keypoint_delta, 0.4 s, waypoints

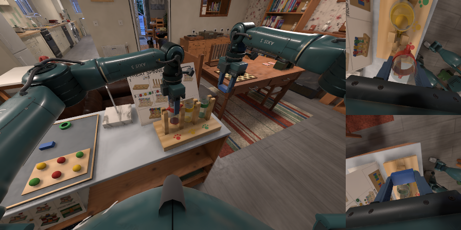R 243 268 491, 0 100 0, 39 0 -92, 50. L 4 309 385, 3 100 -1, 40 -2 -92, 46. Base. Camera 1350, 0 67 74, 100 0 0

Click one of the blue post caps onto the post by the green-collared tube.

R501499501503500490495500509 L490514522496500509504500491 B500500500
